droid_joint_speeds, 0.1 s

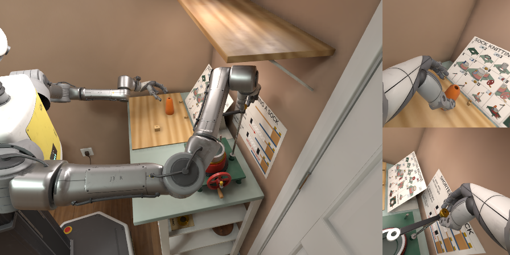R joints 79 33 -45 75 65 -69 14, 827 -55 380, 12 7 -99, 78 61 14, 22, tips 15 31 134, 26 70 135, 7 70 135, -11 44 70. L joints -2 55 -10 108 14 -36 111, 637 486 135, 64 -50 -58, -62 -79 0, 68, tips 12 -9 133, 26 -93 135, 7 -93 135, -11 -43 71. Torso joints 737. Base. Camera 345 -651 898, 30 69 -66, 93 -37 4

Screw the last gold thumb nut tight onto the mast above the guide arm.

[0.00, 0.00, 0.00, 0.00, 0.00, 0.00, 0.00, 0.83, -0.006, 0.015, -0.010, -0.009, 0.018, 0.002, -0.007, 0.021, 0.001, 0.000, 0.000, 0.000, 0.00, 0.00, 0.00, 0.00, 0.00, 0.00, 0.00, 0.34, 0.000, 0.000, 0.000, 0.000, 0.000, 0.000, 0.000, 0.000, 0.000, 0.000, 0.000, 0.000, 0.000, 0.000, 0.000, 0.00]
